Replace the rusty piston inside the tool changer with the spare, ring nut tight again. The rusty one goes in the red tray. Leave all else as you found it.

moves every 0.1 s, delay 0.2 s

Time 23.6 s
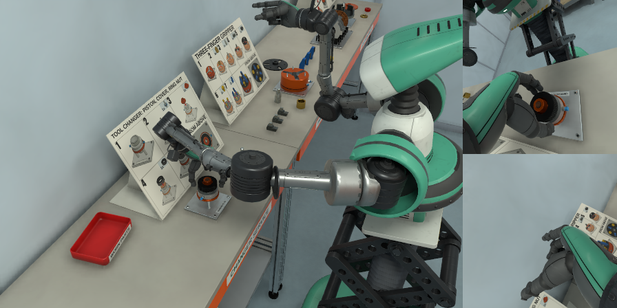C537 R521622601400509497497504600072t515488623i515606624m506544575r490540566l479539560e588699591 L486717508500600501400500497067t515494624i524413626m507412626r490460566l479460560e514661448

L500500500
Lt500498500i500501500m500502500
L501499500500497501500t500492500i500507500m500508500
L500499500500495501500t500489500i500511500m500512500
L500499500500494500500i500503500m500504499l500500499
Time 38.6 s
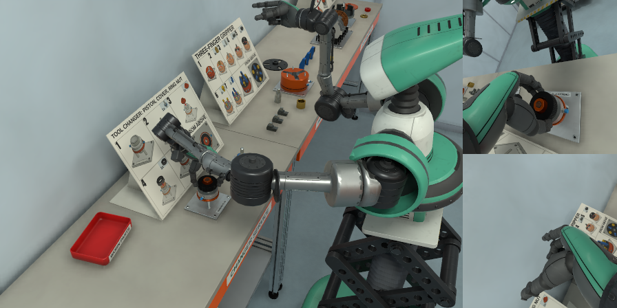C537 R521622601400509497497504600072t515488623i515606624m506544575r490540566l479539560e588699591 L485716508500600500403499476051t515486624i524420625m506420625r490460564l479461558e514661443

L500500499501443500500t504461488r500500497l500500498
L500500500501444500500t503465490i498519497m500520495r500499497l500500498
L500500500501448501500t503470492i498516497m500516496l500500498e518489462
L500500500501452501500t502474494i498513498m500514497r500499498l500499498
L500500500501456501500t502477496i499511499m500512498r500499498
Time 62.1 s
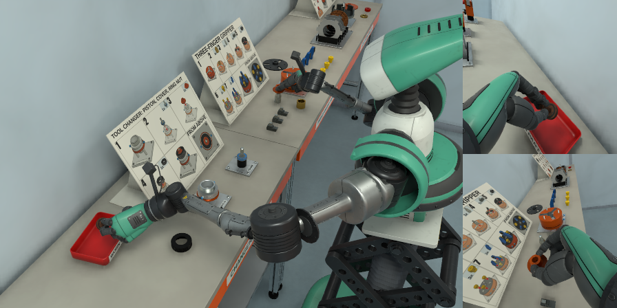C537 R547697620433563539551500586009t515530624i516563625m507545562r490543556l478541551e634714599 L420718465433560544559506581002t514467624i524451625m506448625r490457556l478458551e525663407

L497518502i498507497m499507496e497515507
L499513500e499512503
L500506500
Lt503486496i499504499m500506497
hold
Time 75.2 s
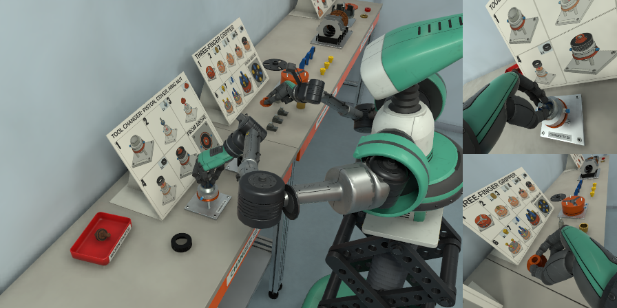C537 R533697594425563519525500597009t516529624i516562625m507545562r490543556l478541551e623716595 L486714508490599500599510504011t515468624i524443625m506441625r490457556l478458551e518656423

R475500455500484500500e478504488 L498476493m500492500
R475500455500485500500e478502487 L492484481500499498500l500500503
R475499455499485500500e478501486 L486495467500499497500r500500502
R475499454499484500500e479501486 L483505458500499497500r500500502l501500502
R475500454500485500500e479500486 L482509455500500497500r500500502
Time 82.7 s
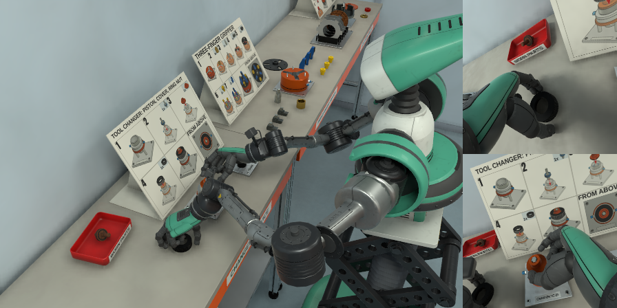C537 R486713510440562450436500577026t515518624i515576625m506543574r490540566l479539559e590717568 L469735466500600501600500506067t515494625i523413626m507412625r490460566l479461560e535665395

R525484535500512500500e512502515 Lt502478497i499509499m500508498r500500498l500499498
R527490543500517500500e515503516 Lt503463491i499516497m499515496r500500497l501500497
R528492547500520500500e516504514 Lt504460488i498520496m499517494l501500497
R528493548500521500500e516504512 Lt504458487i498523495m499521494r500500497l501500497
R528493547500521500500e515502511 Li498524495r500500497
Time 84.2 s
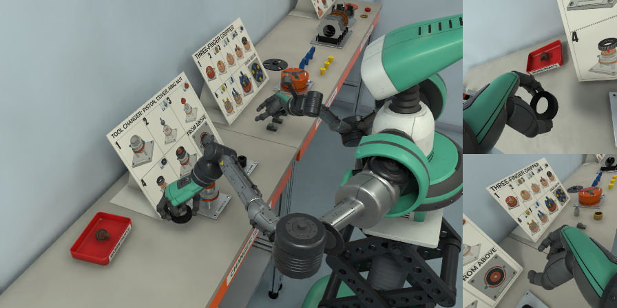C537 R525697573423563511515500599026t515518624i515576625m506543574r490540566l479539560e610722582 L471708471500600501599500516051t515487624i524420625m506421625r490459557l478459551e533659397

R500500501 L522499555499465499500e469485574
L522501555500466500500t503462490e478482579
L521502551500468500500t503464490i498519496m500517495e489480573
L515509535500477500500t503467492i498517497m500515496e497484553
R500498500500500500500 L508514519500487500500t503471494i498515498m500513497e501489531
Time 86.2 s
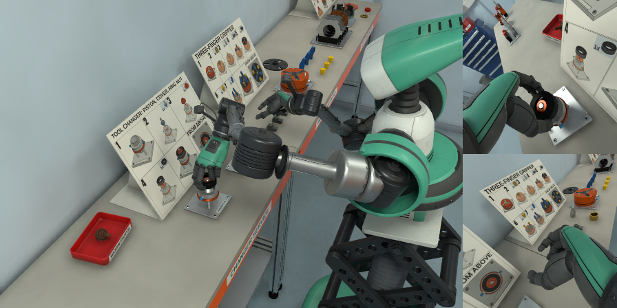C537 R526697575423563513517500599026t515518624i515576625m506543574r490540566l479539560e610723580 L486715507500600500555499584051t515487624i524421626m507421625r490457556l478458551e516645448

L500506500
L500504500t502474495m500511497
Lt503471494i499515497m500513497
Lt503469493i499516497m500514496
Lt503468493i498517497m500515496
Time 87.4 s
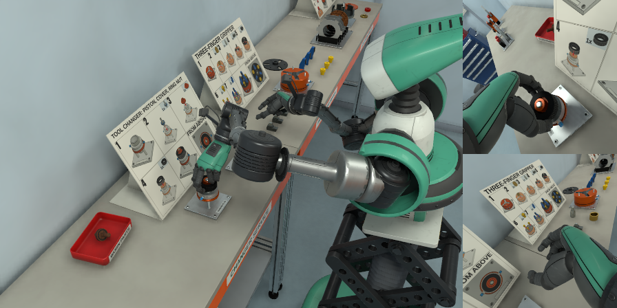C537 R526697575423563513517500599026t515518624i515576625m506543574r490540566l479539560e610723580 L486717507500600500567500574051t515487624i523421625m506421625r490457556l478458551e516645446

L499501500500557500500
L499501500500557500500e513504449
L499501499500556500500
L500501499500553501500
L500502499500550500500e513509470
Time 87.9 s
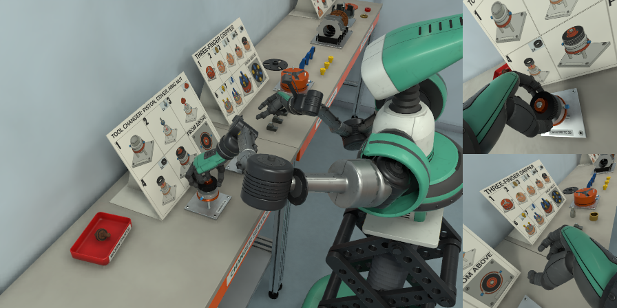C537 R526697575423563513517500599026t515518624i515576625m506543574r490540566l479539560e610723580 L486717507501600500599499483051t515487624i523421625m506422625r490457556l478458551e520644423

L500502499500546500500
L500502499500541500500
L500502499500538500500
L500502499500538499500e498516499
L500502499500539499500
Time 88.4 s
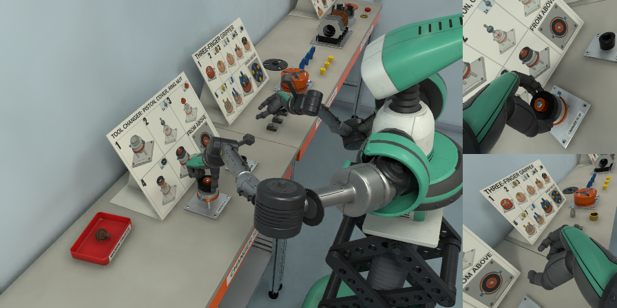C537 R526697575423563513517500599026t515518624i515576625m506543574r490540566l479539560e610723580 L485717507500600499553500415051t516486624i524420625m506421625r490457556l478458551e525648409

L500502498500541499500
L500502498500545499500
L500502499500550499500
L500502499499554500500
L500502499499557500500
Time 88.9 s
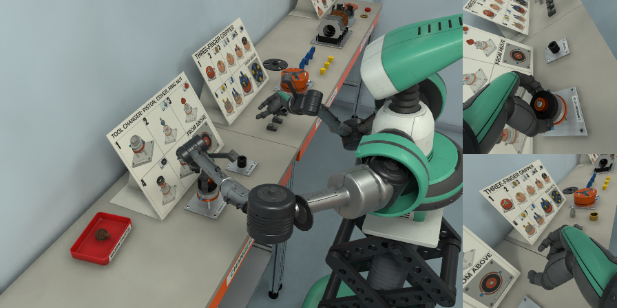C537 R526697575423563513517500598026t515518624i515576625m506543574r490540566l479539560e610723580 L485717508500600500479500402051t516486624i524420625m506421625r490457556l478458551e522656413

L500501499499557499500e485505556
L500501499499557499500
L500501499499551500500
L500500499499542500500e498499542
L500500498498527500500
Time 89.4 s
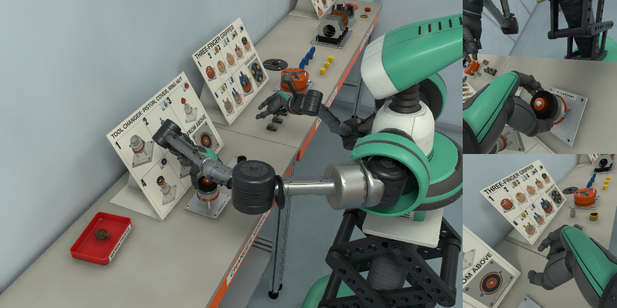C537 R526697575423563513517500598026t515518624i515576625m506543574r490540566l479539560e610723580 L485717508500600501406501466051t516486624i524420625m506421625r490457556l478458551e514661438

L499500498498512500500
hold
hold
L500500499500500500500
hold
hold
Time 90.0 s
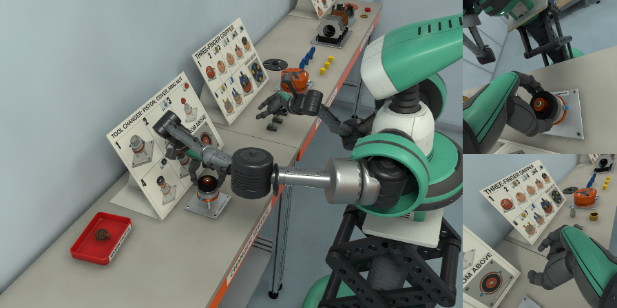C537 R526697575423563513517500599026t515518624i515576625m506543574r490540566l479539560e610723580 L485717508501600501400501499051t515486624i523420625m506421625r490457556l478458551e514661450

hold
hold
L500500500
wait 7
L500500499500497500500t501478496i499513498m500511498
L499500498500495501500t500494500i500504500m500503500
L499500498500494501500t500501500i500499500m500499500
L499501499500490500500t501501500i500499500m500499500
L499502499500473500500t502501500i499498500m500499500
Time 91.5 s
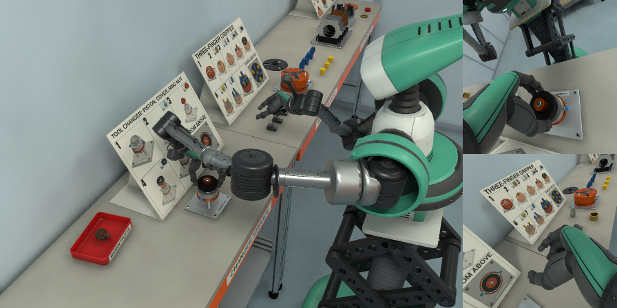C537 R526697575423563513517500599026t515518624i515576625m506543574r490540566l479539560e610723580 L485717508500600500400500494053t513487625i524419626m506420625r490457556l478458551e514661449

L499501499500455500500t502502500i499498500m500499500e503499455
L500500499501446500500t501507500i499494500m500495500r500501502l500501501
L500499499501443501500i500492500m500493500r500501504l500501504e511495444
L500499500501443500500i500495500l500501503
L501499500502444500500t500501500i501500500m500499500r500501506l501501505e518490453
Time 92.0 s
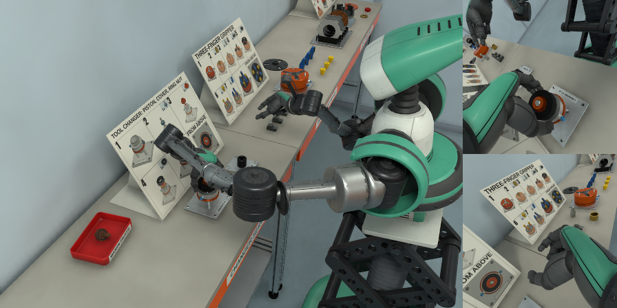C537 R526697575423563513517500599026t515518624i515576625m506543574r490540566l479539560e610723580 L485718508500600499426500433063t515492625i523413626m506415625r490458557l478459551e515661433

L501500500502449500500i500503500
L501498501501454501500m500502500r500501505l500500503e515484473
L501499501501457501500r500500502l500500502
L501499501501460501500r500500502l500500502
L501499501501462500500e506483497
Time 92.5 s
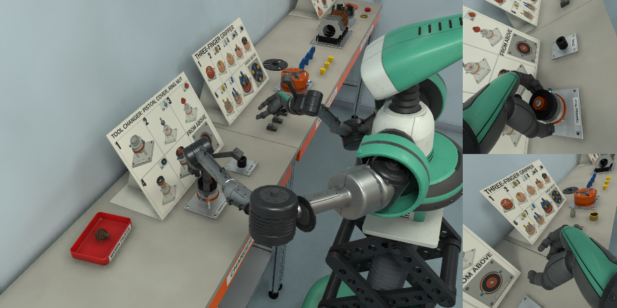C537 R526697575423563513517500599026t515518624i515576625m506543574r490540566l479539560e610723580 L485717508500600499511499401067t515494625i523412626m506412626r490460565l478460557e523655411

L501499500501462500500
L500499500500460500500l501501501
L500500501500458500500e494489515
L500499501500454501500
L500499501500448501500
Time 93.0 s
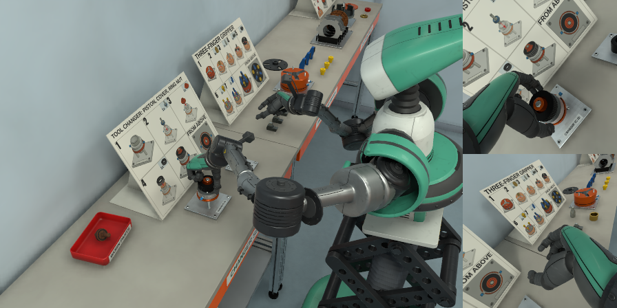C537 R526697575423563513517500599026t515518624i515576625m506543574r490540566l479539560e610723580 L485718507501600500574499433067t515494625i523413626m506412626r490459566l479461560e525648410

L500499501500445500500e485489545
L501500501500444500500
L501500501499443500500e488495556
L501501500499443499500
L502499500499448499500
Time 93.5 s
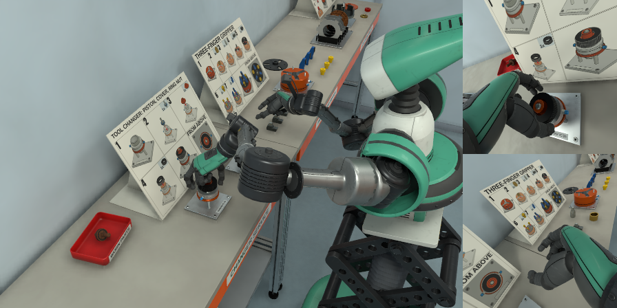C537 R526697575423563513517500598026t515518624i515576625m506543574r490540566l479539560e610723580 L485718508500600502597499523067t515494625i523413626m506412626r490460566l479461560e519643428

L502501500499455499500e497506536
L502500500499471499500
L502500500499488499500
hold
hold
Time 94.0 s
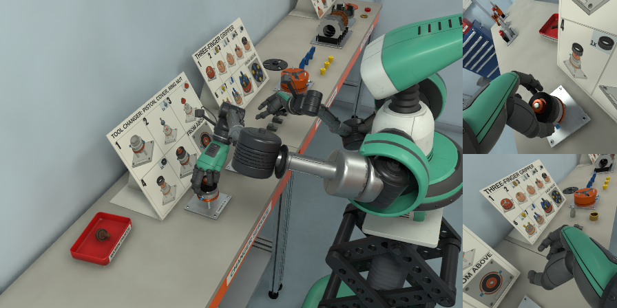C537 R526697575423563513517500598026t515518624i515576625m506543574r490540566l479539560e610723580 L485718508500600501555500583067t515494625i523413626m506412626r490460566l479461560e516645448

L500499500500502500500m500501500
L500500501500505500500t500494500i500506500m500507500
L500500500500506500500t500489500i500511500m500511500
L500500499500510500500t500489500i500510500m500505500
L500499500500527500500t500501500i500505500m500502500
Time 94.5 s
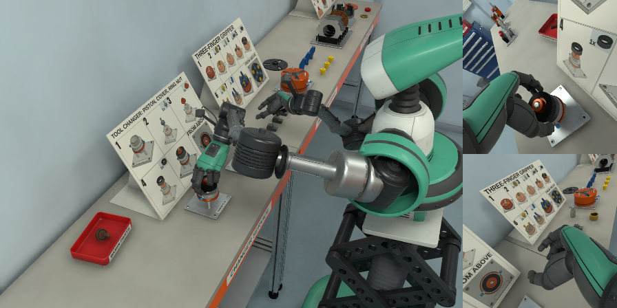C537 R526697575423563513517500599026t515518624i515576625m506543574r490540566l479539560e610723580 L485718508500600500558500581060t515491625i523416626m506417626r490460566l479461560e516645448

L500499500500545500500t500493500m500505499l500500499
L500500499500554500500t501477496i499510498m500513497r500500497l500500498e507493455
L500500499500556500500t503461490i499517496m499519494l500500497
L500500499499556500500t502458488i498519496m499519494r500500497e512503449
L500500499500556501500t502457487i498521496m500522494r500500497l501499497
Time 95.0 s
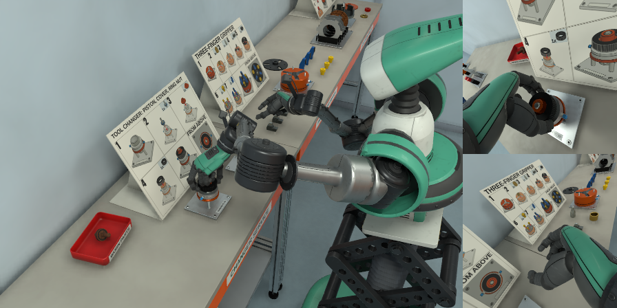C537 R526697575423563513517500599026t515518624i515576625m506543574r490540566l479539560e610723580 L485718508501600500596499526051t516488625i524422625m506421625r490460565l479461558e517643435

L499500499500553501500
L499501498500550500500t501461489i498520496m500520494r499500497l501499498e513509468
L499501498500546499500t500466491i498517497m499518495r499500497l500500498
L499501498501541499500t499473494i498514498m499515496l500500498
L498501498501538500500t498480496i499511498m500512497r500499497l500500498
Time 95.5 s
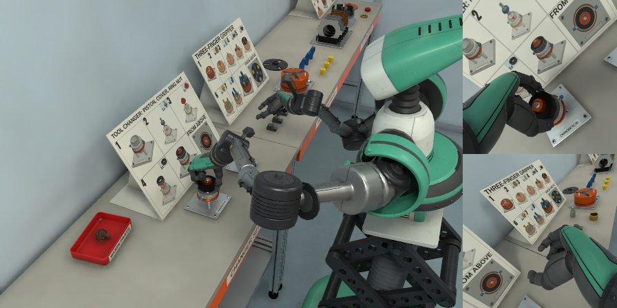C537 R526697575423563513517500599026t515518624i515576625m506543574r490540566l479539560e610723580 L486718508500600499576499435050t517486625i524422625m506421626r490460560l479460555e524647413

L498501498500537500500t498483498i499509499m501510498l500499498e499520497
L498502498500538499500t497484498i499508499m501509498r500499498
L498501498500539499500t497479497i499510499m500511498r500499499l500499499
L498501498500543499500t498472494i499514498m499515496r500499499l500499499
L498502498499549499500t499463490i498519496m499520494r500498499
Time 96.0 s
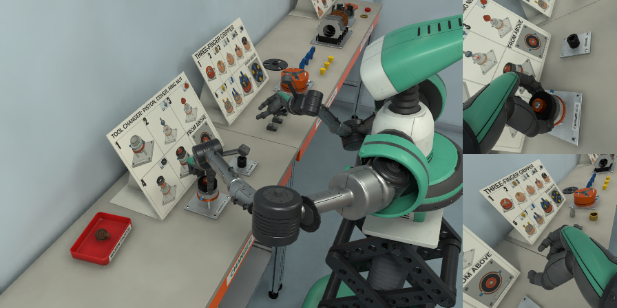C537 R526697575423563513517500599026t515518624i515576625m506543574r490540566l479539560e610724580 L486718508500600500514500401052t517487625i524421625m507421626r490459557l479459552e524654409

L498501499499554499500t499463490i498520496e483510539
L498501499499556499500t499464490
L498501499499556499500t499466491i498519496e485505554
L499501500499556499500t499469492i497517497m500518495
L499501500499552499500t500473494i498515498m500517496e494500554
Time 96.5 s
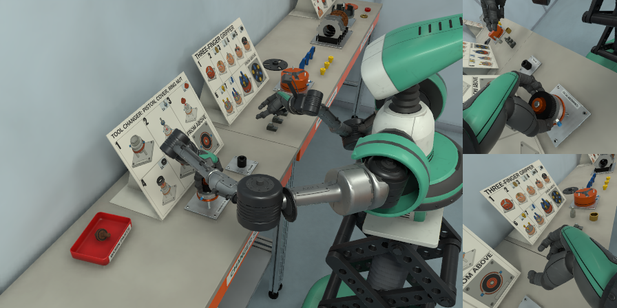C537 R526697575423563513517500599026t515518624i515576625m506543574r490540566l479539560e610723580 L486718508499600501428500430050t516486624i525421625m506420626r490457556l478458551e517660425

L499500500499545500500t500476495i498514498m500515496
L499500500498529500500t500478496i498513498m500514497
L499500501498512500500t500479496i498512498
hold
Lt500477496i498514498m500515496
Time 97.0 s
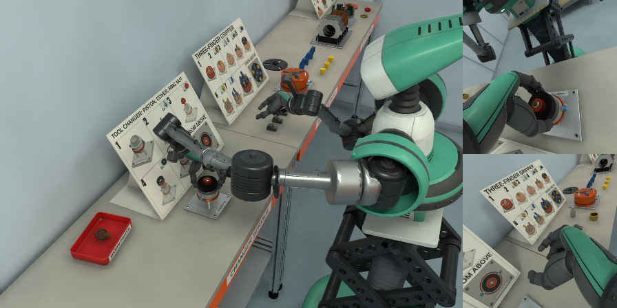C537 R526697575423563513517500599026t515518624i515576625m506543574r490540566l479539560e610723580 L486718507500600501400501498051t515486624i524421625m507420626r490457556l478458551e514661448

L500500500500500500500t500470493i498517497m500518495
hold
hold
Lt501470493
hold
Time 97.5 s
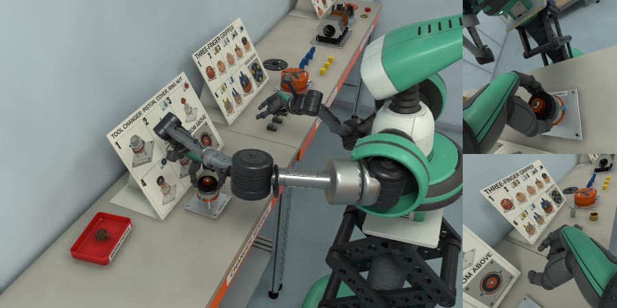C537 R526697575423563513517500599026t515518624i515576625m506543574r490540566l479539560e610723580 L486718507500600501400500499051t515487624i524422625m507420626r490457556l478458551e514661449

L500500500500500500500
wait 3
L499500501499497500500t501481498i499510499m500511498
L499500501499494500500t500497500i500502500m500502500
L499500501500493501500t500501500i500499500m500499500
L499500500500490501500t500501500i499499500m500499500
L499501500500473500500t500502500i499498500m500499500
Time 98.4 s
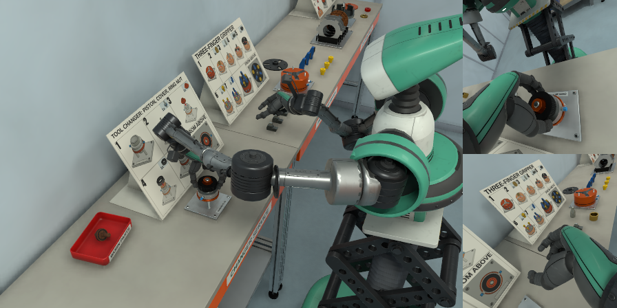C537 R526697575423563513517500599026t515518624i515576625m506543574r490540566l479539560e610723580 L486718507501600500400501494053t514488625i525421625m507419626r490457556l478458551e514661449

L500501500501455500500t500502500i499498500m500499500e503499455
L500500499501446500500t501507500i500494500m500494500r500502502l500501502
L500499499501443500500t501506500i500492500m499492499r500503504l500501503e512495444
L500499499501443500500t501503500i500495500m499495500r500502507l501503504
L500498500501444500500i499499500m499500500l501501505
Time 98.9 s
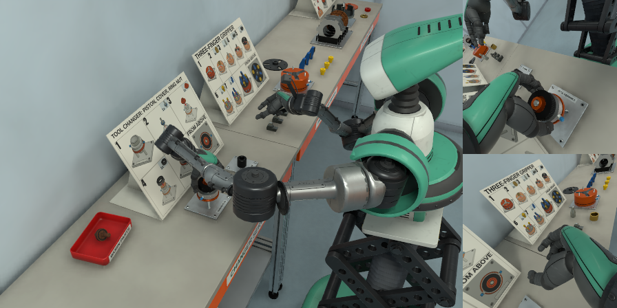C537 R526697575423563513517500599026t515518624i515576625m506543574r490540566l479539560e610723580 L485718508500600499426499433064t515493625i524415626m507414626r490458557l478459552e515661432

L501499500502449500500i500502500m500502500r500500503e517488463
L501499501502453501500r500500502l500500503
L501499500501457501500i500501500r500500502e512481482
L501499500501460500500r500500502l500500502
L501499501501462500500r500500502e505483498
